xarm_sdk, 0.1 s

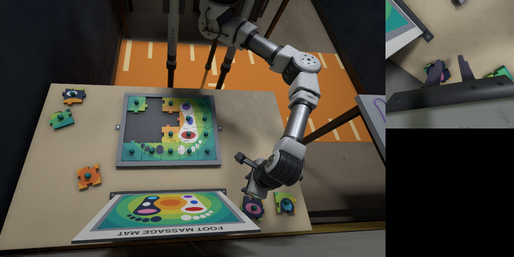R 817 95 67, -1 -1 -100, -90 44 0, 36. Base. Camera 919 -172 711, -43 13 -89, 4 99 12
arm.set_servo_cartesian([817.0, 95.1, 67.4, 179.9, -0.8, -116.1])
arm.set_gripper_position(277)
base.move(0.0, 0.0, 0.0)

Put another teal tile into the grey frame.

arm.set_servo_cartesian([853.7, 111.0, 66.4, 179.9, -0.7, -116.2])
base.move(0.0, -0.2, 0.0)
